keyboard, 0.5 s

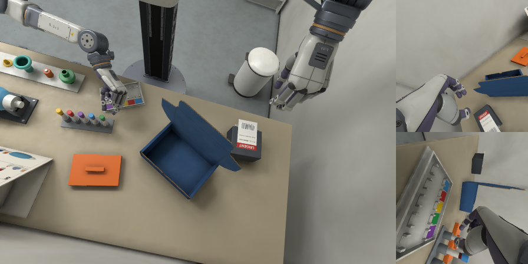R -183 749 319, -28 58 -77, 94 0 -34, 10, tips 15 29 124, 15 64 125, 6 44 75, -10 40 66, -22 39 59. L 257 398 238, 0 100 0, 21 0 98, 30, tips 15 -24 124, 24 -69 125, 7 -70 125, -10 -40 66, -21 -39 60. Camera 1612, 17 93 32, 98 -18 0

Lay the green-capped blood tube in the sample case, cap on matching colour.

R> a10 f9 s28 e1
